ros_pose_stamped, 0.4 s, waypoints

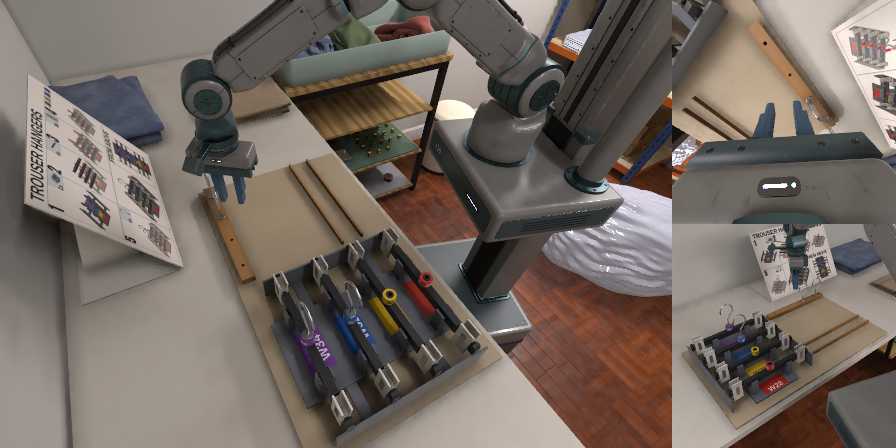R 683 86 140, 0 0 -100, 95 -31 0, 26. Base. Camera 602 630 647, -16 -64 -75, -98 20 4
pose: {position: {x: 0.6831, y: 0.0856, z: 0.1396}, orientation: {x: 0.810, y: 0.587, z: -0.002, w: 0.001}}
gripper: {position: 0.0256}
base: {forward: 0.0000, left: 0.0000, turn_left: 0.000}

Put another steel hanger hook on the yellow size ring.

pose: {position: {x: 0.7236, y: 0.0340, z: 0.1355}, orientation: {x: 0.608, y: 0.794, z: 0.001, w: 0.002}}
